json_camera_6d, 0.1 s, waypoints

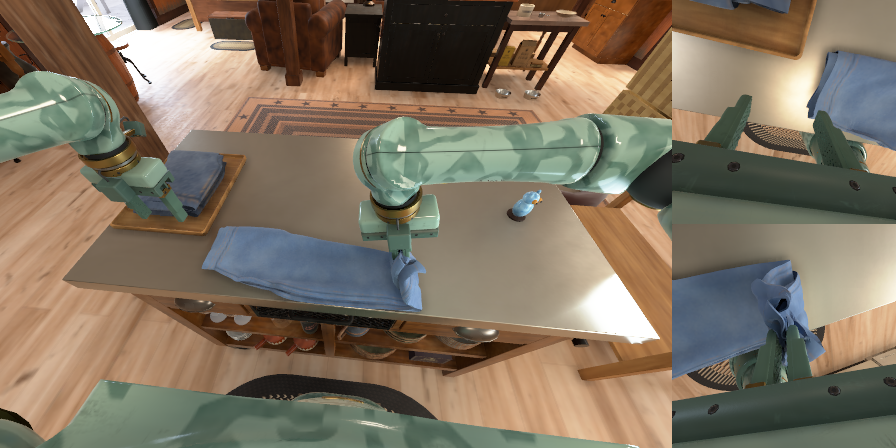R 117 51 440, 24 62 74, 96 -7 -26, 8. L -346 -22 482, 0 62 78, 99 8 -7, 67. Base. Head 6 52. Camera 1406, 0 -62 -78
{"right": {"position": [0.117, 0.051, 0.440], "rotation": [0.108, -0.779, 0.618, 0.964, -0.071, -0.257], "gripper": 0.008}, "left": {"position": [-0.346, -0.022, 0.482], "rotation": [0.108, -0.780, 0.616, 0.994, 0.084, -0.068], "gripper": 0.067}, "base": [0.000, 0.000, 0.000], "head": [0.099, 0.900]}

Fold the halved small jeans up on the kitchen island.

{"right": {"position": [0.118, 0.051, 0.440], "rotation": [0.107, -0.779, 0.618, 0.967, -0.063, -0.248], "gripper": 0.006}, "left": {"position": [-0.345, -0.022, 0.482], "rotation": [0.108, -0.780, 0.616, 0.994, 0.084, -0.067], "gripper": 0.067}, "base": [0.000, 0.000, 0.000], "head": [0.094, 0.899]}
